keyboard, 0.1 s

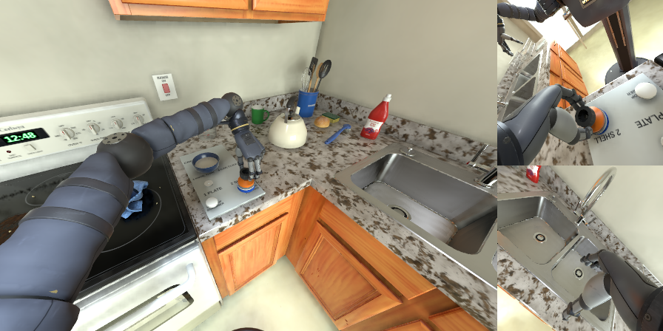R 573 255 78, -1 100 0, 75 1 66, 96, tips 15 -12 123, 21 106 124, 4 106 125, -13 107 122, -28 104 102. L -5 373 425, -1 100 1, -59 -1 81, 44, tips 16 -16 125, 24 -75 126, 7 -74 125, -10 -43 56, -22 -42 51. Base. Head 4 39. Camera 446, 0 63 78, 100 0 0

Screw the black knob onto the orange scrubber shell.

L> w1 q12 z11 thumb 0 -2 0 ring 0 -1 3 little 0 1 1
